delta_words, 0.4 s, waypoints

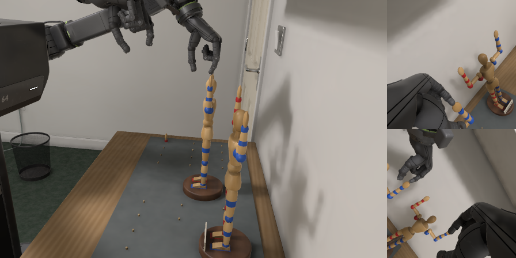R -99 83 609, 33 91 -25, 94 -33 4, 18, tips 13 18 105, 13 61 105, 5 36 62, -9 34 55, -18 33 50. L 31 149 748, -6 98 -16, -93 0 36, 18, tips 13 -18 105, 12 -61 106, 5 -37 62, -8 -34 56, -18 -33 50. Base. Camera 538, 2 38 93, 100 -6 0

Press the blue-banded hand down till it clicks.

R right 0 tipaway 0 close 1t500500500i500500500m500500500l501500499 L right 1 down 17 near 6 open 1t500499500i500501500m500500500r500500499l500500500 B500500499
